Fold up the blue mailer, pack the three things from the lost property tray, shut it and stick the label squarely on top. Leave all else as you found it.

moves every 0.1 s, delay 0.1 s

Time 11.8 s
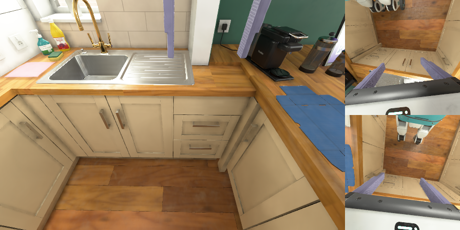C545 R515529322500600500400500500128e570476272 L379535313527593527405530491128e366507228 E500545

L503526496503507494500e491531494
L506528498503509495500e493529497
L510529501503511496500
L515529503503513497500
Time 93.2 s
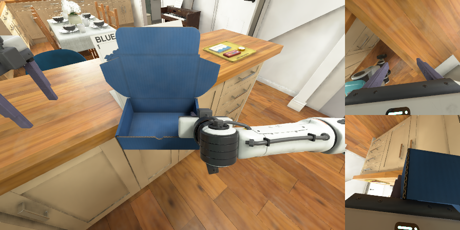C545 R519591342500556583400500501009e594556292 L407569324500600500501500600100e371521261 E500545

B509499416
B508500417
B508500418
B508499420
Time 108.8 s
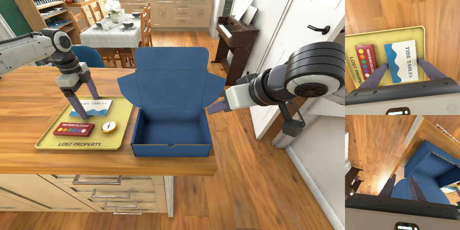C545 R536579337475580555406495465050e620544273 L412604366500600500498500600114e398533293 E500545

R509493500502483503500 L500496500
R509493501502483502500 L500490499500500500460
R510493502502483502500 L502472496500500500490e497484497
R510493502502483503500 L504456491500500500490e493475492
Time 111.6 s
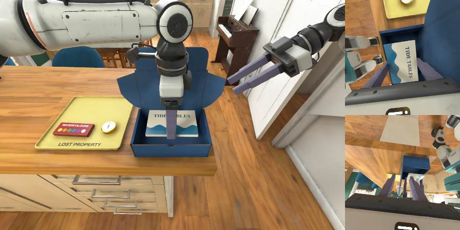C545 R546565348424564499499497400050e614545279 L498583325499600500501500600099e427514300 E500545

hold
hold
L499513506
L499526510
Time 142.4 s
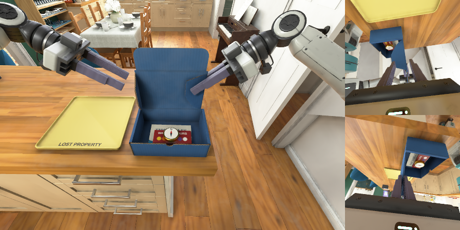C545 R514568347424564501499501400008e605549287 L463556347584554500501500600050e380536278 E500545

Re501497500 L505465530500500485500e523503523
Re501497500 L512475536500500487500e534510530
L526488527499500491500e532512525
L539496513500500494500
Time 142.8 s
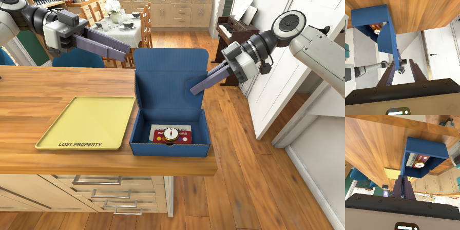C545 R514568347424564501499500400008e605548287 L467542359594535499501500600050e390537287 E500545

L547498504501499495500
L549500501500499496500
L550500500500499496500
L547498497500500496500e513504507
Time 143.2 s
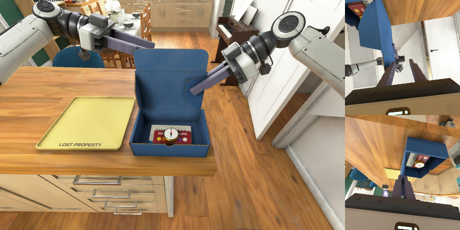C545 R514568347424564501499501400008e605548287 L487541361596529499501500600050e399542293 E500545

L529493484
L509488470
L499496467
L499510470
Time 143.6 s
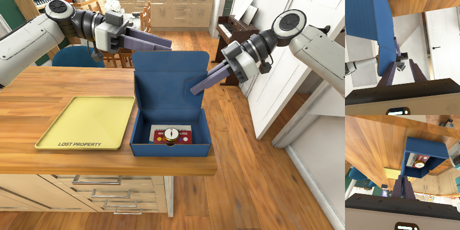C545 R514567346424565500501502400008e605548287 L498538353597526499501500600049e398542292 E500545

L500521476
L500527480e486512487
L500528485e490510490
L500525488
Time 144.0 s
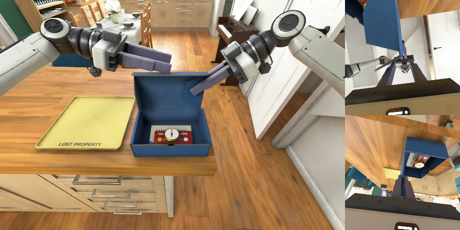C545 R514568346424565500502502400008e605548287 L498546345597525500500500600049e390547286 E500545

L499520494
R501500501499501500522 L499514499
R502500502 L499509500
R504500502499501500540
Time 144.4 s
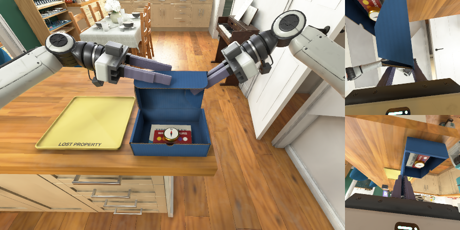C545 R514568347424565501500501400008e605548287 L498551342597525499501500600050e388551284 E500545

R510500498499501500534
R516500493
R521500491
R524500490
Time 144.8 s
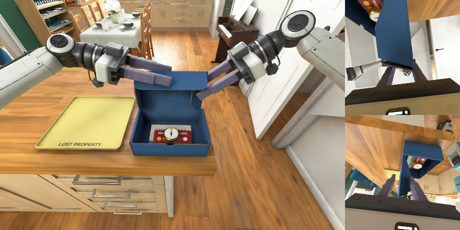C545 R520568345424565501499500400050e608548285 L498552342597525499501500600050e388551284 E500545

R530500493
R532501501500499501480
R523507521500499505500
R509513537500499510500e483508514
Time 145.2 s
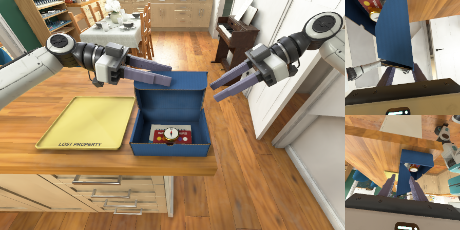C545 R532568345423563501499501400050e614549279 L498552342597525499501500600050e388551284 E500545

R493520535499498511500
R480523525500498511500
R468525513500496512500
R460527506500495512500
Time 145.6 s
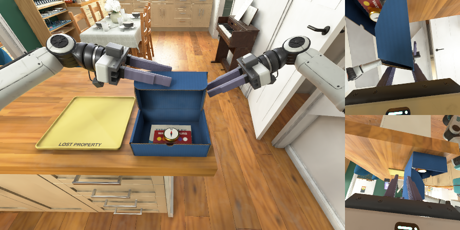C545 R528576357413549497503500400030e604554286 L498552342597525499501500600050e388551284 E500545

R456527502499495511500
R456525500499496510500
R454520497500497506500e475515506
R455513495e484510503
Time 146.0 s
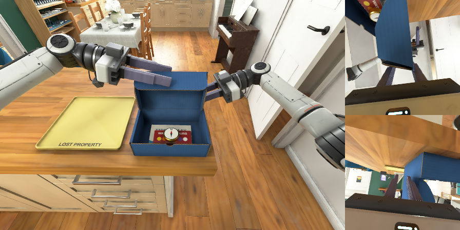C545 R509588358407534489511499401030e590564291 L498552342597525499501500600050e388551284 E500545

R472506494e495507499
R491503493e505504495
Re506501496
R501501498
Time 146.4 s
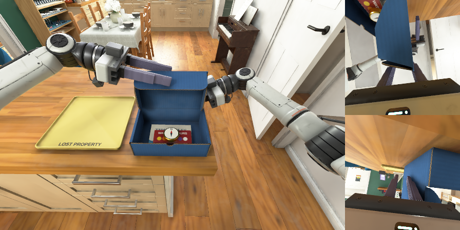C545 R499590355407534489511500401030e587567292 L498552342597525499501500600050e388551284 E500545

hold
hold
R500501499500501500500
R499501499500502500500 L498504500
L497507491502500501500
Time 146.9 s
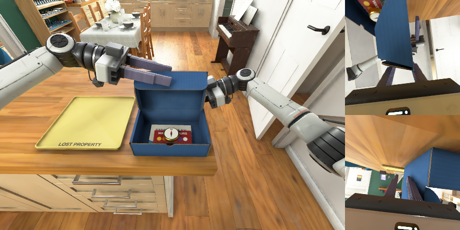C545 R499590355406534491510500400030e588567291 L498552342597525499501500600050e388551284 E500545

L496512481505501501500
L495516476507501500500
L496519474509501500500
L497522475510501501500e484506480
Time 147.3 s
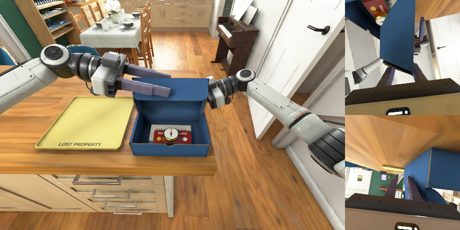C545 R499590355406534491509500400030e588568291 L497556333597525500502493600050e384553279 E500545

L498525476511500501500
L498526479512500501500
L498526482513500501500
L498526486513500501500
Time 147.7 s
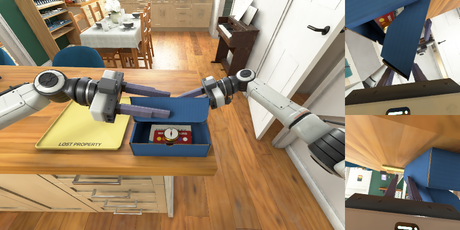C545 R499590355406534491509500400030e588568291 L497564323597524504502475597050e377557270 E500545

L498526489512500501500
L498524493511500501500
L499522495511500501500
L499519497510500501500
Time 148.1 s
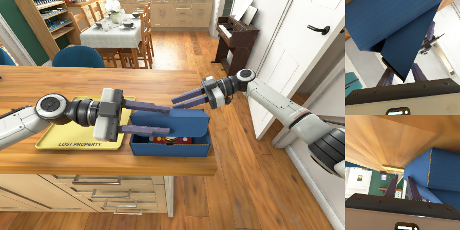C545 R499590355406534491509500400030e588568291 L496574318597522508502458591050e375562264 E500545

L499516498509500501500e497503493
L498513498508499501500e497500494
L498510497505499502522e497500494
L497507494498497504500
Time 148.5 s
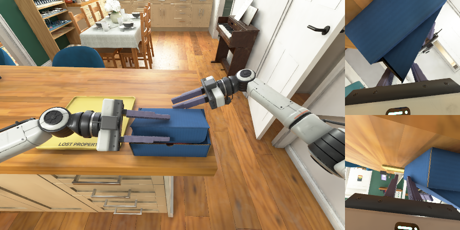C545 R499590355406534491509500400030e588568290 L496579316597521511502447585051e374564260 E500545

L496505491491496507500
L497503491488496510500
L499501493487496511500
L499504494486496511500
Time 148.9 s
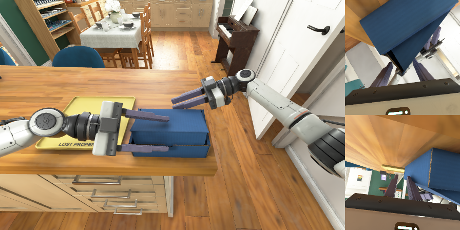C545 R499590355406534491510500400030e588568290 L495581313593533513503458591073e372558260 E500545

L499509493487497509500
L499514493491498505500
L500516495
L500514498
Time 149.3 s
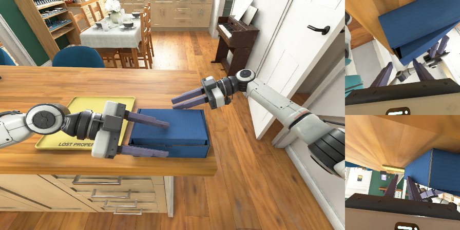C545 R499590355406534491509500400030e588568290 L495585310589545511502472596073e372553263 E500545

L500511499
L500509500
L500508500500500501500
L500505500
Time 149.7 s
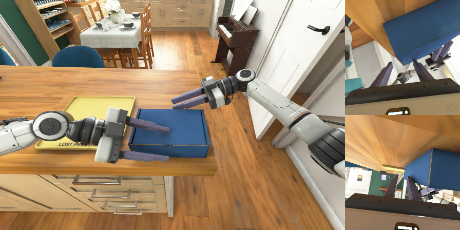C545 R499590355406534491509500400030e588568290 L495589310589545511502472596073e372555262 E500545

hold
R500500501
hold
R502497501500500499500 L499501500
R513484506504503497500 L495491500e497492499
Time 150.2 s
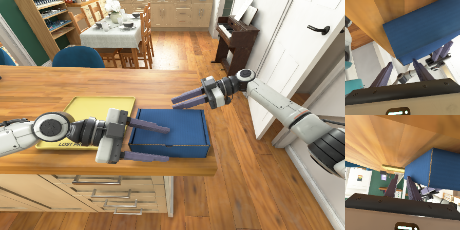C545 R499590355406534491509500400030e588568291 L495589310589545511502472596073e372555262 E500545

R526471510508506494500 L491480501499500501460e495487497
R538473510510507492500 L491475504499499501460e496486498
R544485508511508491500 L492478509499497502460
R549495508511508491500 L493485516498495504500
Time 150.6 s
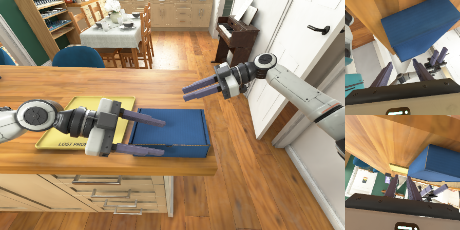C545 R512580359410544504501512401030e598562288 L492581311588546512501473596062e370550262 E500545

R552497507511508491500 L495490521497493505460
R553497507511508491500 L495492523497492506468
R554497507512508491500e529488475 L494492523497492507500
R554497507512508491500e527487474 L494493523497492506500
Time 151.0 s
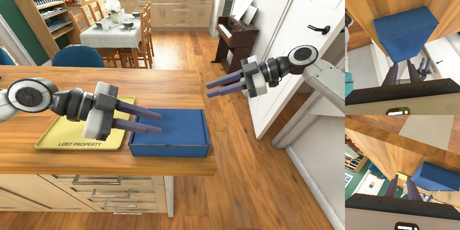C545 R534578362419553523492529405030e612558278 L489576320582554519493477597029e371546265 E500545

R554497507511509491500 L495493523497492506500
R554497507511509491500 L494493523497493506500
R555496507512508491500 L494493523497492507500
R555496507512508490500 L494493523497492507500
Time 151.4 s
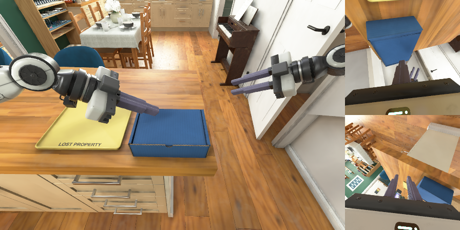C545 R558577365431558544485547413030e623554266 L487574330574562524484481597000e375542271 E500545

R555495507511508490500 L494492523497492506500
R555496507511509491500e514489474 L494492523497492506500
R555495507512509491500e513488473 L494493521498493506500
R555495506512508491500 L497496512499495504500
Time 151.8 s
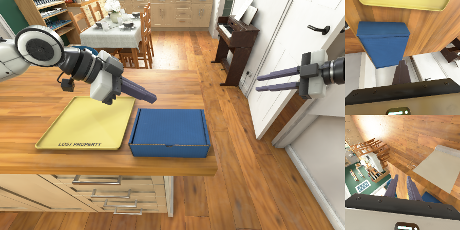C545 R582575368446557562482564425030e630549254 L484570340565570530475483595000e379537277 E500545

R555495506511508491500 L499499504
R555494507511509491500
R555494506512509490500
R556494506512509490500
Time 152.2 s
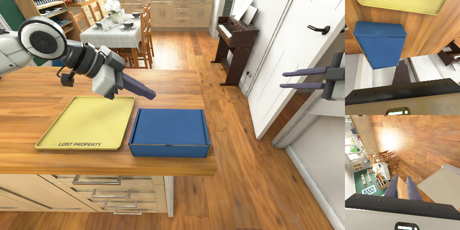C545 R606572370462552577484578440030e633546245 L483570342562572531472483595000e381536279 E500545

R556494506511509491500
R556493506511509491500
R556493505512509491500
R555493504512509491500
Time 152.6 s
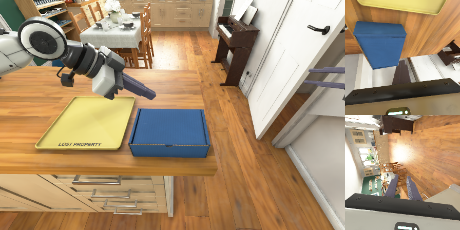C545 R631569373480541589489589456030e635544239 L484570342562572531472483595000e381536279 E500545

R555493505512509490500
R555493505512509490500
R552494504511508491500e498509504
R533496502507506495500
